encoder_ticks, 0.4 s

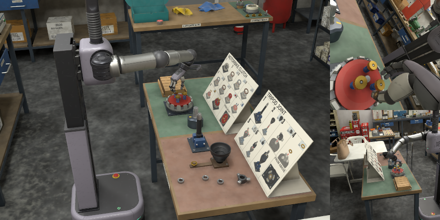R joints 91 -6 65 48 124 106 25, 467 38 109, 0 0 -100, -91 -42 0, 39, tips 12 14 104, 20 65 105, 5 65 105, -8 34 55. Torso joints 798. Base. Camera 97 -1825 1123, 13 85 -52, 99 -17 -2
3088,1985,2783,2590,3458,3256,2331,39,12,14,104,20,65,105,5,65,105,-8,34,55,798,0,0,2048

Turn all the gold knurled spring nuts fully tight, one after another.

3092,1957,2755,2652,3376,3248,2183,39,12,13,104,20,65,105,5,64,105,-8,34,55,798,0,0,2048
